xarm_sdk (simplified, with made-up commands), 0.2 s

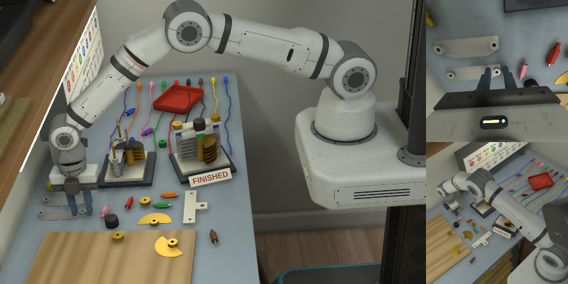R 725 95 14, 0 0 -100, -100 4 0, 27. Base. Camera 374 1312 924, 1 -85 -52, -100 3 -6
arm.set_servo_cartesian([725.3, 95.1, 14.0, -179.9, 0.3, -92.1])
arm.set_gripper_position(208)
base.move(0.0, 0.0, 0.0)

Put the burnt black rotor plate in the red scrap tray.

arm.set_servo_cartesian([725.5, 95.2, 26.6, -180.0, 0.2, -92.1])
